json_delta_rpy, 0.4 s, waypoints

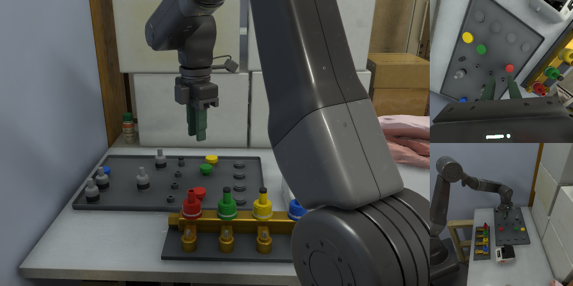R 594 25 910, 2 1 -100, -97 -23 -2, 26. Base. Camera -186 249 1228, 87 -30 -39, -33 -94 -1

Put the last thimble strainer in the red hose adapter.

{"arm": {"position": {"x": 148.5, "y": 4.7, "z": -55.6}, "rotation": {"roll": -0.5, "pitch": 1.0, "yaw": 1.4}}, "base": {"forward": -0.1, "left": 0.0, "turn_left": 0.0}}
